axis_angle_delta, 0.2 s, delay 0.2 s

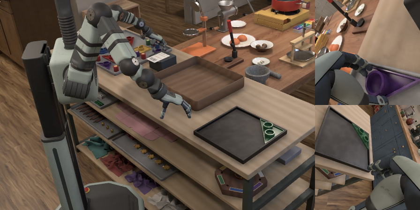R 433 -356 205, 0 0 -100, 100 0 0, 81, tips 13 -10 103, 18 89 104, 3 90 105, -11 90 102. L 466 642 29, 0 0 -100, -100 -5 0, 50, tips 13 -8 105, 20 -71 105, 5 -71 105, -9 -34 56. Base. Camera 302 -1601 1039, 5 85 -53, 99 -11 -9

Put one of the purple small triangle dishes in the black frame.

right position: 0.0 -0.1 0.0; rotation: 0.74 -0.66 -0.10 0.1
left position: 0.0 0.0 0.0; rotation: 0.25 -0.95 0.18 0.1; gripper: 4.6; thumb: 0.0 -0.3 0.0; index: 0.0 0.4 0.0; middle: 0.0 0.4 0.0; ring: 0.0 0.0 0.0
base: 0.0 0.0 0.0
